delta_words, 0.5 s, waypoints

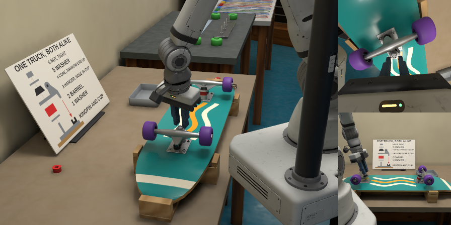R 19 525 1050, 6 97 25, -83 -9 55, 18. Base. Camera 1489, -1 43 90, 100 3 0

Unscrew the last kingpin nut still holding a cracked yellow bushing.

R right 2 down 7 near 4 tipaway 3 cw 40 tipleft 10 B500500500
